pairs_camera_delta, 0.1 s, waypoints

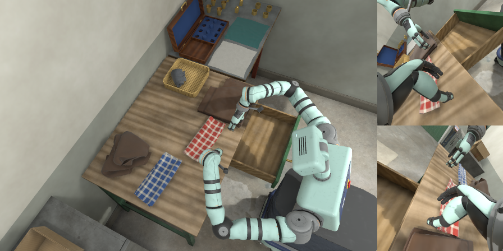R 254 1 1437, 12 44 89, -72 66 -23, 48, tips 13 9 105, 18 70 105, 3 70 105. L 140 175 1336, 2 57 82, -37 77 -52, 48, tips 13 -9 104, 18 -70 105, 4 -70 105. Base. Camera 2148, -5 -50 -86

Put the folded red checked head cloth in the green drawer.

R: position x=-18 y=-6 z=+8 rotation rx=-0.1 ry=+0.5 rz=+0.6 grip=+1 thumb thumb_x=+0 thumb_y=+0 thumb_z=+0 index index_x=+0 index_y=+0 index_z=+0 | L: position x=-20 y=-11 z=+11 rotation rx=-0.1 ry=-0.3 rz=-0.5 grip=+1 thumb thumb_x=+0 thumb_y=+0 thumb_z=+0 index index_x=+0 index_y=+1 index_z=+0 middle middle_x=+0 middle_y=+1 middle_z=+0
